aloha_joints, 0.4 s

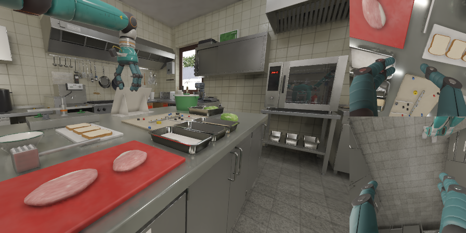R joints -3 147 14 63 -36 106 85, 385 -456 444, 0 0 -100, 0 100 0, 126, tips 0 -75 146, 12 74 147, -12 74 147. L joints 107 89 -93 52 -79 98 93, 460 627 248, -2 8 -100, -30 95 8, 53, tips 0 35 145, 12 -35 147, -12 -35 147. Torso joints 471. Base. Head 45 10. Camera 173 66 228, 70 70 -17, 71 -71 0
[1.865, 1.552, -1.618, 0.916, -1.372, 1.704, 1.618, 0.42, 0.000, 0.035, 0.145, 0.012, -0.035, 0.147, -0.012, -0.035, 0.147, -0.054, 2.563, 0.242, 1.099, -0.637, 1.844, 1.484, 1.00, 0.000, -0.075, 0.146, 0.012, 0.074, 0.147, -0.012, 0.074, 0.147, 0.471, 0.000, 0.000, 0.000, 0.784, 0.175]

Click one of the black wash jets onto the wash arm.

[1.864, 1.546, -1.619, 0.907, -1.373, 1.705, 1.615, 0.43, 0.000, 0.036, 0.145, 0.012, -0.035, 0.147, -0.012, -0.035, 0.147, -0.062, 2.566, 0.245, 1.092, -0.634, 1.845, 1.481, 1.00, 0.000, -0.075, 0.146, 0.012, 0.074, 0.147, -0.012, 0.074, 0.147, 0.471, 0.074, -0.001, 0.024, 0.784, 0.175]
